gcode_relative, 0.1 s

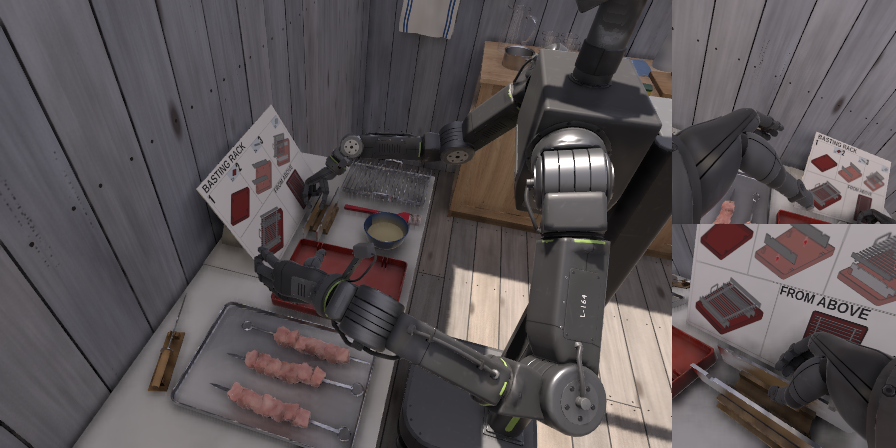R 599 -85 47, -13 52 -84, 99 14 -7, 21, tips 12 22 104, 20 56 105, 5 56 105, -8 34 55, -18 33 50. L 470 373 343, 41 -83 -37, -91 -40 -10, 81, tips 13 10 103, 18 -89 104, 3 -90 105, -11 -90 102, -24 -88 86. Base. Camera 260 815 858, 21 -70 -68, -95 -30 1

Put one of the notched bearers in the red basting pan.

T1 G91 G1 X0.0 Y0.0 Z0.0 A0.0 B0.0 C0.0 S21.0
